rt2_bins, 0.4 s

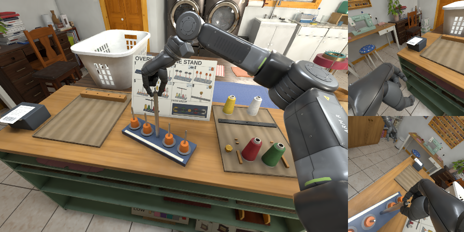R 548 -144 1055, 0 0 -100, 34 94 0, 4, tips 13 33 125, 17 58 126, 7 44 72, -10 41 64, -22 40 58. L 468 391 932, 24 -40 -88, -87 -50 0, 26, tips 15 -19 124, 15 -75 126, 7 -43 74, -10 -41 66, -21 -39 60. Base. Head -22 36. Camera 117 -31 1337, 69 -30 -66, -37 -93 3

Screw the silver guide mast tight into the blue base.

0 128 128 128 128 128 128 227 127 117 130 126 139 130 128 128 128 128 128 128 128 128 128 128 128 128 128 128 128 185 128 128 128 128 128 128 128 128 128 128 128 128 128 128 128 128 128 128 128 128
